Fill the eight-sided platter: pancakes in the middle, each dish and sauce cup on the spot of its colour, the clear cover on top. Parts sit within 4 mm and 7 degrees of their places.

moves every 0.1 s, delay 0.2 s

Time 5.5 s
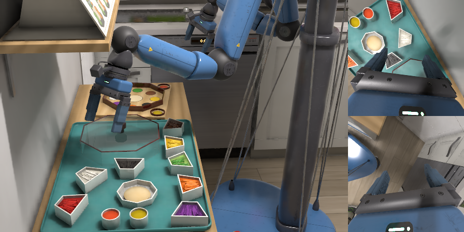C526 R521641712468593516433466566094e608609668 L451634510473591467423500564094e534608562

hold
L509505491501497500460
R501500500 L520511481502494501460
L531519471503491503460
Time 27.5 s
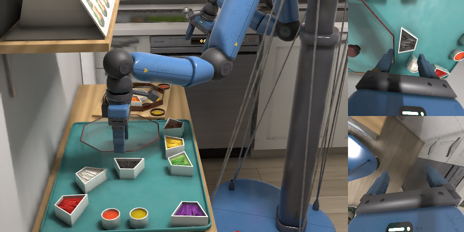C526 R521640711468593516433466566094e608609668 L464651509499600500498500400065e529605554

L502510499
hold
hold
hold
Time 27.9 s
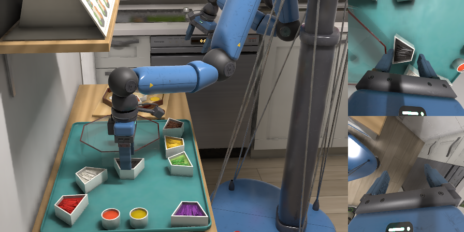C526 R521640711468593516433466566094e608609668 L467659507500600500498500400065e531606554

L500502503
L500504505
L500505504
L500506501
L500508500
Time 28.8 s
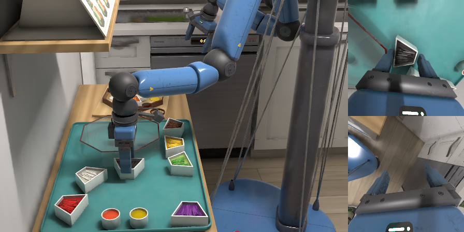C526 R521640711468593516433466566094e608609668 L467663508500600500498500400065e531606555

hold
hold
hold
hold
hold
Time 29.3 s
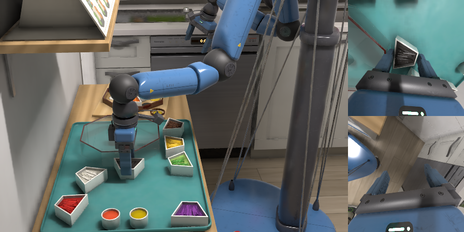C526 R521640711468593516433466566094e608609668 L467664508500600500498500400065e531606555

hold
L500498500
L500487500
L499474500500501500500
L496462502500506500500
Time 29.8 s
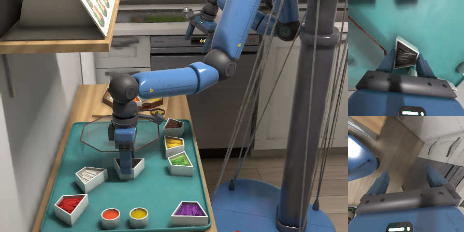C526 R521640711468593516433466566094e608609668 L467664508500600500498500400056e531606555

L492457504500513500500
L484468509500524500500
L476483513500533500500
L473493518500537500500
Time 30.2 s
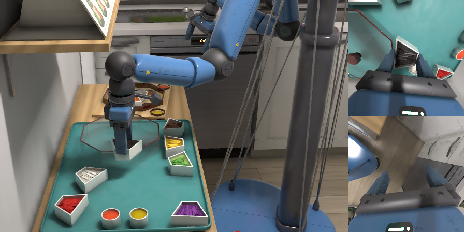C526 R521640711468593516433466566094e608609668 L464648510500600500484500401056e529605554

L473495521500537500500
L474497525500537500500
L475498529500537500500
L477499534500536501500
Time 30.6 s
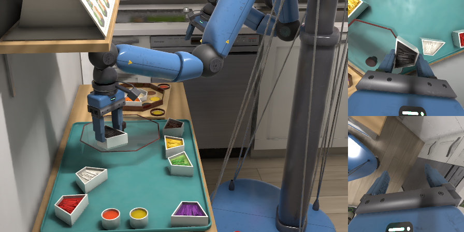C526 R521640711468593516433466566094e608609668 L452644518500600500434500425056e522603554

L478499538501535501500
L480500542501534500500
L483499545500533500500
L487499550500532500500
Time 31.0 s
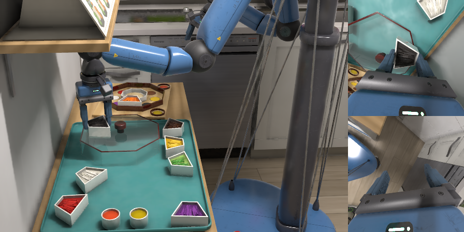C526 R521640711468593516433466566094e608609668 L442644534500600500404500471056e517601559

L491499553500530500500
L496499555500528501500
L500499557501526501500
L506500558501524500500
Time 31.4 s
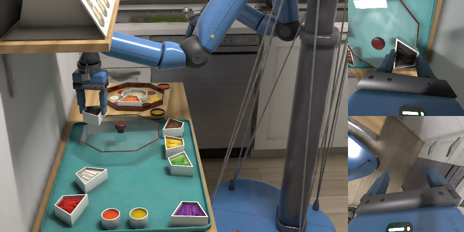C526 R521640711468593516433466566094e608609668 L437644556500600499402500518056e514601567

L511500557500521500500
L517499557500519500500
L522499556500518499500
L528500553501516499500
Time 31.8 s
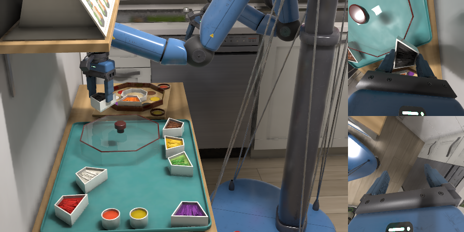C526 R521640711468593516433466566094e608609668 L440644582499600499414500551056e517603576

L533501550501513500500
L539502546501510500500
L543503541500508500500
L545507534500506500500
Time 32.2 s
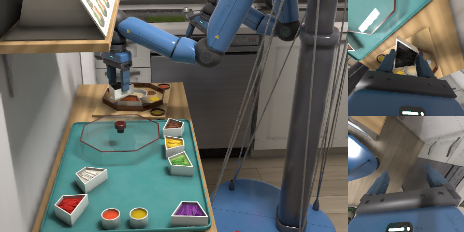C526 R521641711468593516433466566094e608609668 L453644605499600500428500570056e526606583

L543510526501504499500
L531511516
L517511507
L507509502500500500500
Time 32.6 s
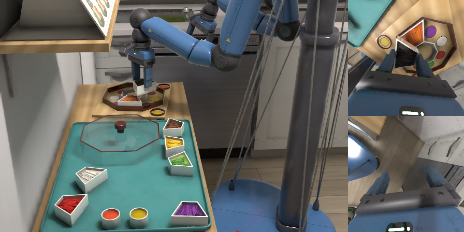C526 R521640711468593516433466566094e608609668 L471648619500600500434500576056e539610584

L501507500
L500504500
hold
hold
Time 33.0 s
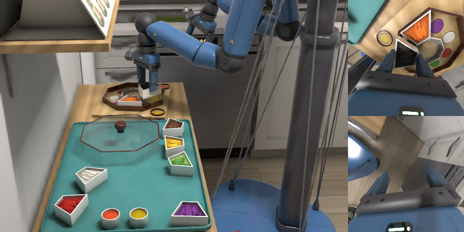C526 R521640711468593516433466566094e608609668 L474652620500600500435500576056e543611583

hold
L499507501
L498514502
L499516501
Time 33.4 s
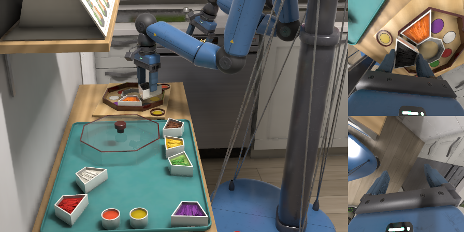C526 R521640711468593516433466566094e608609668 L474652620500600500435500576056e543611583

L500515500500499500500
L500513500
L499511499
L499507499
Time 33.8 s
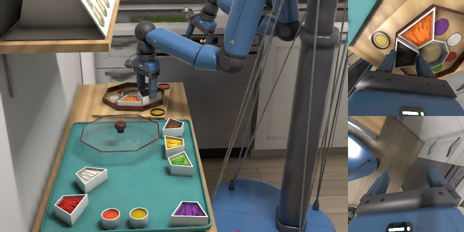C526 R521640711468593516433466566094e608609668 L474659620500600500434500575056e544611583

L500505500500500500510
L500502500500500500509
hold
hold
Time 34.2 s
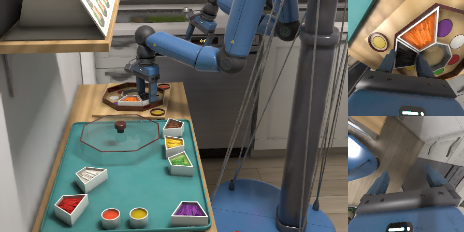C526 R521640711468593516433466566094e608609668 L474662620500600500434500575056e544611583

hold
hold
hold
hold
L500486500
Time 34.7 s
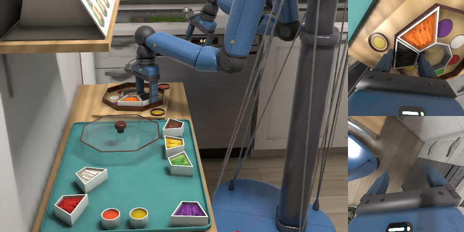C526 R521640711468593516433466566094e608609668 L473663620500600500434500575065e544611583

L501471498
L503460485501495502500
L506458469502489504500
L508468455504485509500
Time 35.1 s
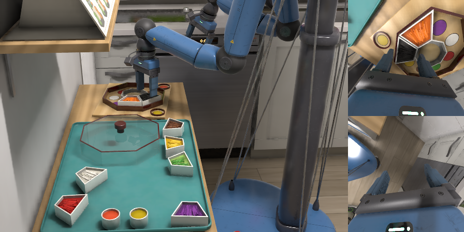C526 R521641711468593516433466566094e608609668 L474654619499600500433499574065e543611583

L509482446506482514500
L511492441505480516500
L512497439503480515500
L514499438500480509500
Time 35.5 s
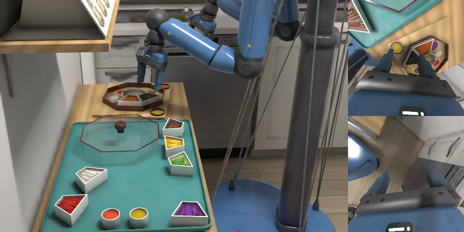C526 R521641711468593516433466566094e608609668 L477642598483598506419482556065e556613576

L517500438499480502500
L521502439499481494500
L524505439499481487500
L526510441501481483500
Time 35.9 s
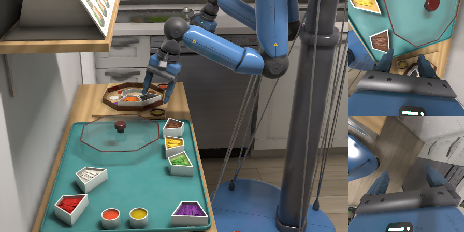C526 R521640711468593516433466566094e608609668 L484642572473596500408474530065e575612575

L526517445503482483500
L524528453503484488500
L520535464502487493500
L513531478500492496500
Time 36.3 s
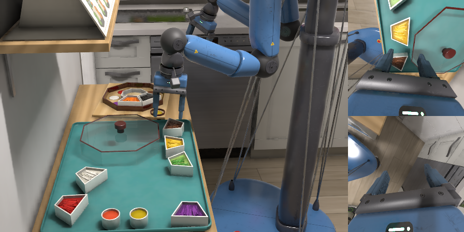C526 R521640711468593516433466566094e608609668 L495647547495600499400495503065e568612578

L506521489
L502511496499499500500
hold
hold
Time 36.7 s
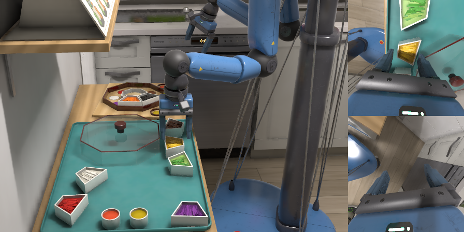C526 R521640711468593516433466566094e608609668 L500659539500600500400500493065e567612580

hold
L499502500
L498504500
L498505500
L499506500
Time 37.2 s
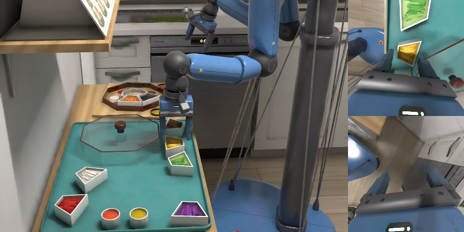C526 R521640711468593516433466566094e608609668 L500659539500600500400500493065e567612580

L500508500
L500509500
L500507500
L500504500500500500483
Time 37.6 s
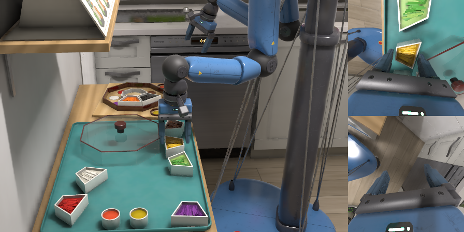C526 R521640711468593516433466566094e608609668 L499662539500600500400500493065e567612580

hold
hold
hold
L500498500
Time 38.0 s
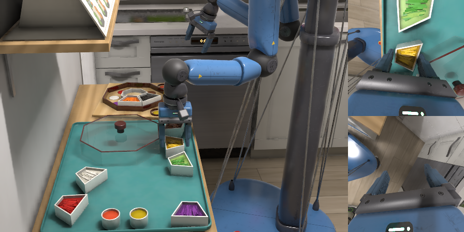C526 R521640711468593516433466566094e608609668 L499664539500600500400500493058e568612580

L500486501
L500472505
L498465523500497500500
L496467543500494500500
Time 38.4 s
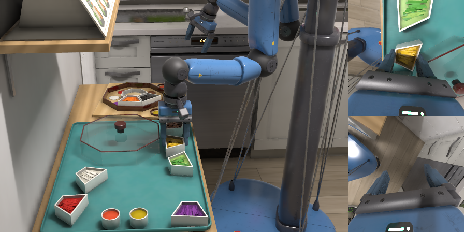C526 R521640711468593516433466566094e608609668 L499662539500600500400500493056e567612580

L495478556500488500500
L494490561501480500500
L493497560502473500500
L492500556502467500500
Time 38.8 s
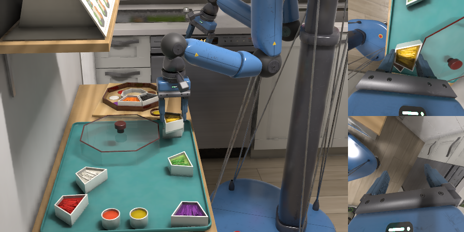C526 R521640711468593516433466566094e608609668 L498650552499600499401499486056e571612578

L491500551501463499500
L491500547501462499500
L490500543501461500500
L491500540501460500500
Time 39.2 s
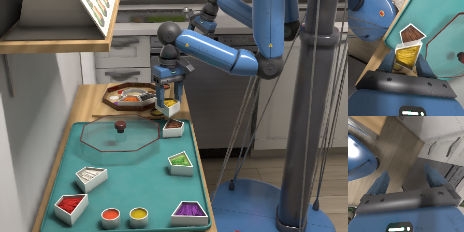C526 R521640711468593516433466566094e608609668 L494648580500600499420500440056e570612574

L491500537501459500500
L491500535500459500500
L492500534500459500500
L492500532501459500500
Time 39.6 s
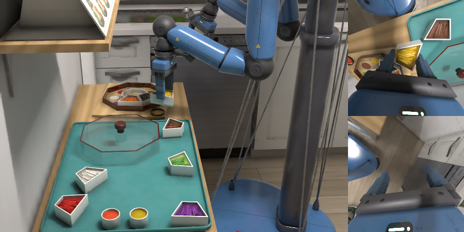C526 R521640711468593516433466566094e608609668 L490648597500600500468500405056e563613574

L492500530501459500500
L492500529500459500500
L493500529500459500500
L493500528501459501500
